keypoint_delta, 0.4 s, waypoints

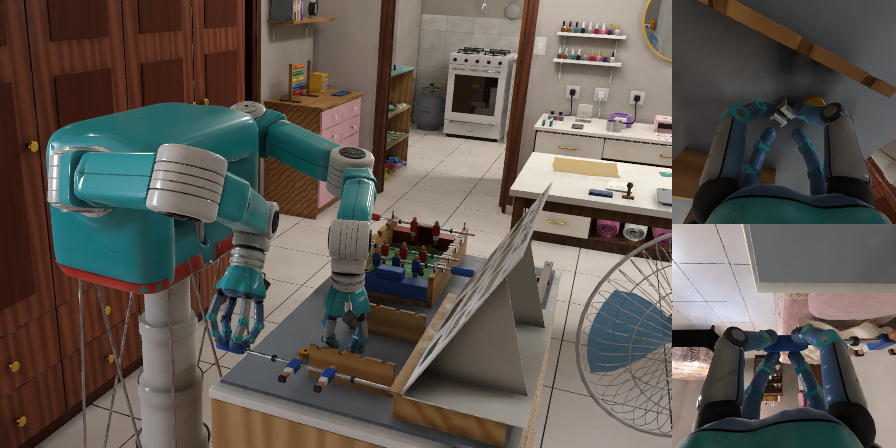R -153 579 1033, -14 85 -50, 45 -40 -80, 21, tips 0 -19 121, 20 0 123, 0 16 123, -15 0 122. L 42 637 1129, 0 100 1, -69 0 -73, 30, tips 0 22 123, 22 0 124, 0 -22 123, -22 0 123. Base. Camera 675, 1 33 94, 100 -4 0

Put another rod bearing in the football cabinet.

R500500500507494488494505512t500523486i463500472m500464471r533500473 L500513501507501506495501494t500496500i494500500m500505500r504500500 B500500500
